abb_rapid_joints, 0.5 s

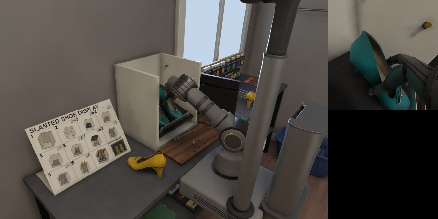R joints -17 53 -54 86 23 19 74, 607 -261 172, 53 -1 -85, -1 -100 0, 70, tips 13 -2 105, 20 81 105, 6 81 105. Torso joints 573. Base. Camera -218 743 773, 58 -68 -45, -76 -66 2
MoveAbsJ [-17.1,53.0,-53.8,85.9,22.9,19.1,73.7], vmax, fine, tool0;
g_MoveTo 70.3;
Set_thumb [13.0,-2.0,104.8];
Set_index [20.3,80.8,105.4];
Set_middle [5.6,81.1,105.0];
Set_torso [572.8];
Set_base [0.0,0.0,0.0];

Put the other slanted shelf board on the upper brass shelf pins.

MoveAbsJ [-19.9,43.2,-55.9,92.9,19.7,18.8,68.1], vmax, fine, tool0;
g_MoveTo 53.8;
Set_thumb [13.0,7.3,104.8];
Set_index [20.3,70.5,105.4];
Set_middle [5.6,70.3,105.0];
Set_base [0.0,0.1,0.0];
